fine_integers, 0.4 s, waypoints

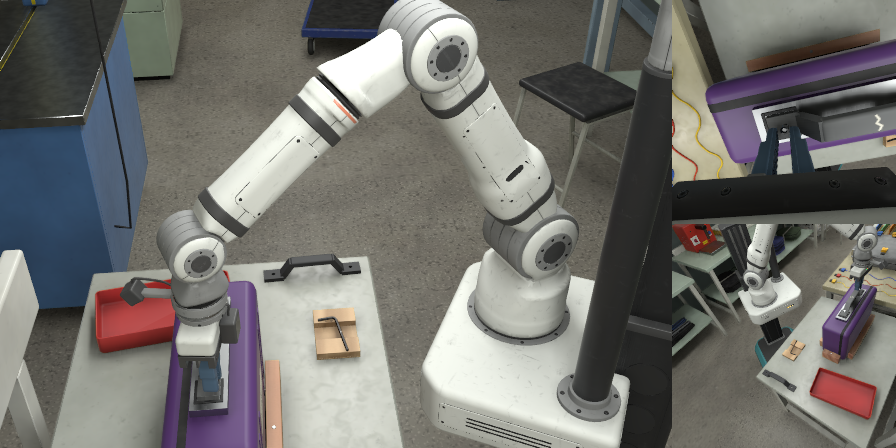R 402 391 977, -1 0 -100, 35 -94 0, 13. Base. Camera -68 1035 1793, 32 -74 -59, -92 -39 -2
40183,39071,97741,-30921,-5514,86,1275,0,0,0

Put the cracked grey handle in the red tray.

40573,38150,101241,-31291,-2633,74,4175,-1,0,-5
